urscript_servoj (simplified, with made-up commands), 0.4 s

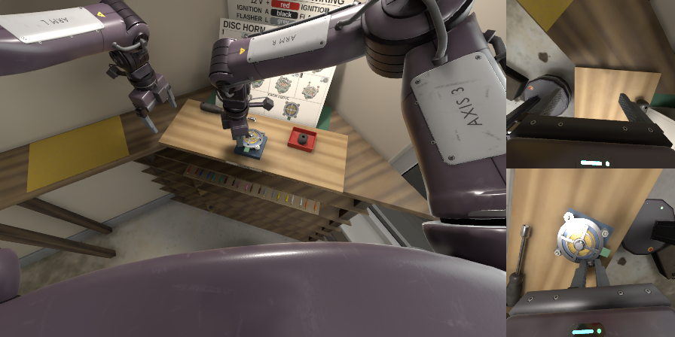R joints 108 0 -126 76 -59 26 71, 532 4 77, 0 0 -100, -99 -10 0, 15. L joints 108 23 -129 61 -69 29 14, 625 248 113, 0 0 -100, 92 -40 0, 110. Torso joints 755. Base. Camera 125 -4 589, 50 -5 -86, -9 -100 0
right: servoj([1.8923, 0.0026, -2.1995, 1.3247, -1.0253, 0.4563, 1.2466])
right: rq_move(220)
left: servoj([1.8799, 0.3967, -2.2574, 1.0572, -1.2010, 0.5132, 0.2491])
left: rq_move(0)
set_torso([0.755])
set_base([0.000, 0.000, 0.0000])

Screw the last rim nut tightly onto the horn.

right: servoj([1.9209, -0.0185, -2.2493, 1.3378, -0.9699, 0.4855, 0.4247])
left: servoj([1.8785, 0.3959, -2.2575, 1.0559, -1.2003, 0.5128, 0.2494])
set_base([0.000, 0.000, -0.0003])
